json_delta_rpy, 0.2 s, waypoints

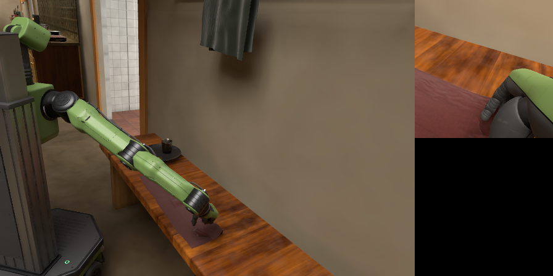R 22 -724 58, 21 35 -91, 74 -66 -8, 18, tips 15 24 125, 15 70 126, 6 43 74, -10 40 66. Camera -913 -887 796, 92 15 -37, 19 -98 7

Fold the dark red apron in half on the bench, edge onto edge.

{"arm": {"position": {"x": -0.8, "y": 0.4, "z": -8.4}, "rotation": {"roll": -0.3, "pitch": 0.3, "yaw": 0.0}, "thumb": {"thumb_x": -0.1, "thumb_y": 0.0, "thumb_z": 0.3}, "index": {"index_x": -0.2, "index_y": 0.0, "index_z": 0.0}, "middle": {"middle_x": -0.1, "middle_y": 0.3, "middle_z": 0.8}, "ring": {"ring_x": 0.0, "ring_y": 0.0, "ring_z": 0.1}}}
